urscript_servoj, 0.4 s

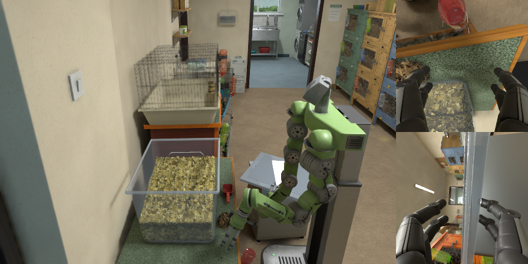R joints 8 2 -14 44 52 136 98, 101 -437 570, -46 -88 14, -6 -12 -99, 58, tips 18 -37 147, 18 37 147, -18 38 147, -18 -36 147. L joints 23 -21 55 95 136 145 4, 467 304 808, 35 -8 -93, 21 98 -1, 122, tips 18 69 147, 18 -69 147, -18 -68 147, -18 69 147. Torso joints 568. Camera 526 1436 1856, 7 -91 -41, -100 -7 -1
servoj([0.1398, 0.0367, -0.2463, 0.7655, 0.9001, 2.3756, 1.7020]) # right
rq_move(137) # right
set_thumb([0.018, -0.037, 0.147]) # right
set_index([0.018, 0.037, 0.147]) # right
set_middle([-0.018, 0.038, 0.147]) # right
set_ring([-0.018, -0.036, 0.147]) # right
servoj([0.4050, -0.3604, 0.9518, 1.6637, 2.3712, 2.5253, 0.0667]) # left
rq_move(9) # left
set_thumb([0.018, 0.069, 0.147]) # left
set_index([0.018, -0.069, 0.147]) # left
set_middle([-0.018, -0.068, 0.147]) # left
set_ring([-0.018, 0.069, 0.147]) # left
set_torso([0.568])

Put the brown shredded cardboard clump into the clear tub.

servoj([-0.0718, -0.1208, -0.1753, 1.0713, 0.9900, 2.5289, 1.4468]) # right
rq_move(138) # right
set_thumb([0.018, -0.036, 0.147]) # right
rq_move(8) # left
set_ring([-0.018, 0.068, 0.147]) # left
